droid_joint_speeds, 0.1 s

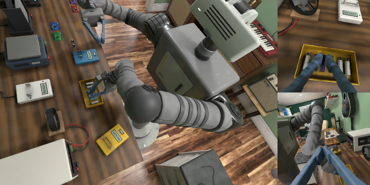R joints -23 53 46 127 -60 93 -80, 306 -288 278, 15 99 -7, 99 -15 -4, 0. L joints 113 -21 -120 110 -145 86 109, 411 -175 29, 67 -11 -74, -16 -99 0, 7. Camera 498 155 782, -39 -27 -88, -84 49 22

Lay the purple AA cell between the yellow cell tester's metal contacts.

[0.00, 0.00, 0.00, 0.00, 0.00, 0.00, 0.00, 1.00, 0.00, 0.02, -0.02, 0.03, -0.02, 0.00, 0.02, 0.93]
